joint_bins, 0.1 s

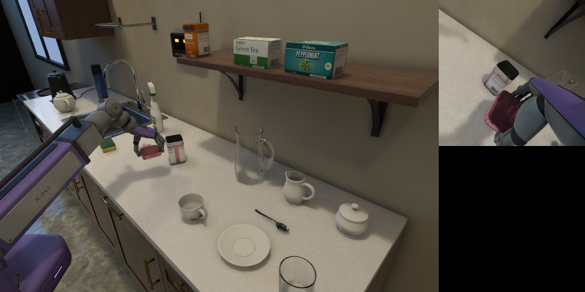R joints -70 108 68 -23 -79 39, 320 560 116, 0 0 -100, 87 50 0, 76, tips 16 2 123, 21 94 122, 4 93 123, -12 91 120, -28 88 105. Torso joints 561. Camera 657 -359 619, -5 88 -47, 100 3 -5

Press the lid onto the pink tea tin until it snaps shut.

128 131 144 125 123 132 167 128 128 128 128 128 128 128 128 128 128 128 128 128 128 128 128
